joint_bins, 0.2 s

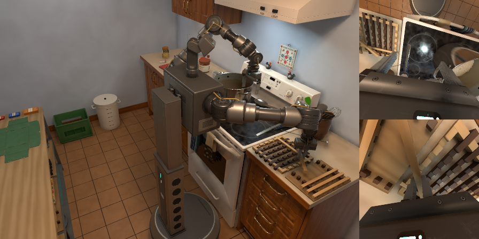R joints 94 47 -119 83 -65 6 76, 547 -433 977, 0 -1 -100, -78 63 0, 15. L joints 142 -8 -125 96 -40 47 -160, 457 -31 1271, 0 0 -100, 0 100 0, 110. Torso joints 866. Base. Camera -608 -1103 2000, 39 74 -55, 88 -47 -1

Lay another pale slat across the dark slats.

128 115 124 130 132 128 90 0 128 128 128 128 128 128 128 255 128 128 128 128
